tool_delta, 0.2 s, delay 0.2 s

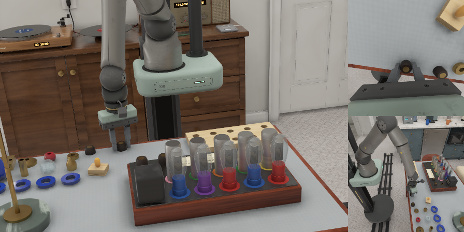R -210 660 1333, 0 100 0, -92 0 -40, 33. Base. Camera 675, -3 39 92, 100 7 0

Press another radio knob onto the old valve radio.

R516485462500500500498 B500500500
